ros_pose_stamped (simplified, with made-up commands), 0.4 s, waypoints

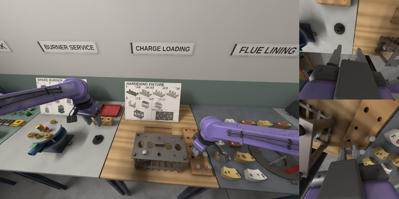R 384 -226 943, 0 0 -100, 61 -79 0, 23. L 441 309 1066, 0 0 -100, -12 -99 0, 47. Base. Camera 136 5 1483, 77 5 -63, 7 -100 0
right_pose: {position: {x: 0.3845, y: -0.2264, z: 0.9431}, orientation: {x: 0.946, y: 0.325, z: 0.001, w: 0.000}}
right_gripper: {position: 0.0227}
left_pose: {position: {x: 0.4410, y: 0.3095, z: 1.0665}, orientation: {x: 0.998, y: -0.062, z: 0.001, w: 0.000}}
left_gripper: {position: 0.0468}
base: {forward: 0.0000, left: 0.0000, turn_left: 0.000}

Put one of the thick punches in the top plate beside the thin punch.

right_pose: {position: {x: 0.3803, y: -0.2094, z: 1.0256}, orientation: {x: 0.946, y: 0.325, z: 0.000, w: 0.000}}
right_gripper: {position: 0.0004}
left_pose: {position: {x: 0.4408, y: 0.3101, z: 1.0661}, orientation: {x: 0.998, y: -0.065, z: 0.001, w: 0.000}}
base: {forward: 0.0000, left: 0.0000, turn_left: 0.001}
